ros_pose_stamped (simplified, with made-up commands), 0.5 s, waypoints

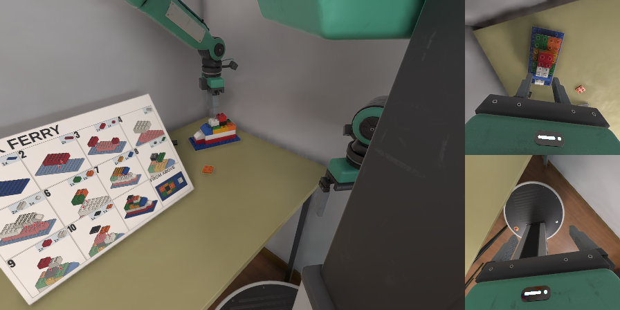R 124 -102 108, 0 0 -100, 0 -100 0, 110. L 629 159 139, 0 1 -100, -95 -30 0, 42. Base. Camera -204 190 491, 82 -11 -56, -12 -99 1
right_pose: {position: {x: 0.1239, y: -0.1020, z: 0.1082}, orientation: {x: 1.000, y: 0.000, z: -0.001, w: 0.000}}
right_gripper: {position: 0.1100}
left_pose: {position: {x: 0.6289, y: 0.1587, z: 0.1385}, orientation: {x: -0.808, y: 0.590, z: 0.005, w: 0.005}}
left_gripper: {position: 0.0425}
base: {forward: 0.0000, left: 0.0000, turn_left: 0.000}

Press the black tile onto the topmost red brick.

right_pose: {position: {x: 0.1239, y: -0.1025, z: 0.1081}, orientation: {x: 1.000, y: 0.000, z: 0.000, w: 0.000}}
left_pose: {position: {x: 0.6226, y: 0.2462, z: 0.1740}, orientation: {x: -0.808, y: 0.589, z: 0.002, w: 0.002}}
left_gripper: {position: 0.0475}
base: {forward: -0.0001, left: -0.0001, turn_left: 0.000}
